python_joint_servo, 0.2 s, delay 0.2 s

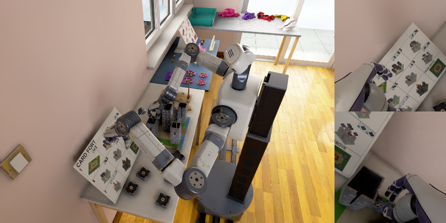R joints 108 4 -112 103 67 -68 99, 497 96 117, -4 0 -100, 99 14 -4, 20, tips 15 29 125, 24 66 126, 6 62 125, -10 42 60, -21 39 55. L joints 95 91 -67 105 93 -80 7, 463 479 297, 0 0 -100, -99 13 0, 74, tips 15 -3 124, 24 -91 126, 7 -91 125, -10 -40 66, -21 -39 59. Torso joints 558. Base. Camera -45 977 1060, 35 -67 -65, -90 -44 -2
right.servo_j([1.888, 0.068, -1.952, 1.792, 1.169, -1.184, 1.735])
right.gripper.move(0.020)
right.move_thumb(0.015, 0.029, 0.125)
right.move_index(0.024, 0.066, 0.126)
right.move_middle(0.006, 0.062, 0.125)
right.move_ring(-0.010, 0.042, 0.060)
right.move_little(-0.021, 0.039, 0.055)
left.servo_j([1.654, 1.593, -1.177, 1.833, 1.618, -1.389, 0.124])
left.gripper.move(0.074)
left.move_thumb(0.015, -0.003, 0.124)
left.move_index(0.024, -0.091, 0.126)
left.move_middle(0.007, -0.091, 0.125)
left.move_ring(-0.010, -0.040, 0.066)
left.move_little(-0.021, -0.039, 0.059)
torso.move(0.558)
base.move(0.000, 0.000, 0.000)

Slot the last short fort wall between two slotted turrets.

right.servo_j([1.888, 0.068, -1.950, 1.784, 1.172, -1.182, 1.727])
right.gripper.move(0.016)
right.move_thumb(0.015, 0.031, 0.125)
right.move_index(0.024, 0.063, 0.126)
right.move_ring(-0.010, 0.040, 0.065)
right.move_little(-0.021, 0.039, 0.057)
left.move_thumb(0.015, -0.002, 0.124)
left.move_index(0.023, -0.091, 0.126)
